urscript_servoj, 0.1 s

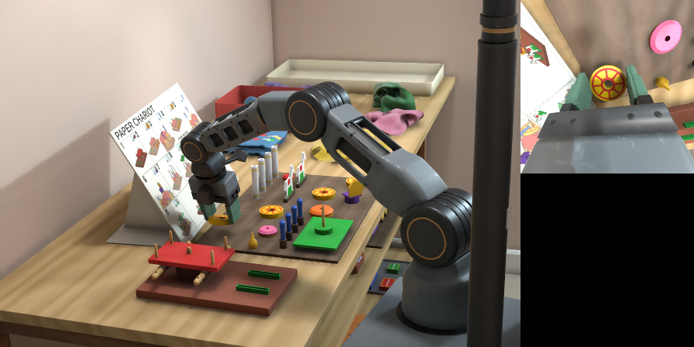R joints 13 52 65 -17 63 86, 623 -177 58, -4 -26 -97, -100 1 3, 55. Torso joints 408. Base. Camera -351 1333 815, 47 -81 -35, -87 -48 -5
servoj([0.2217, 0.9007, 1.1360, -0.2949, 1.1006, 1.4936])
rq_move(106)
set_torso([0.408])
set_base([0.000, 0.000, 0.0000])

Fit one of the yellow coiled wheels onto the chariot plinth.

servoj([0.2444, 0.9190, 1.0781, -0.1126, 1.1757, 1.3767])
rq_move(119)
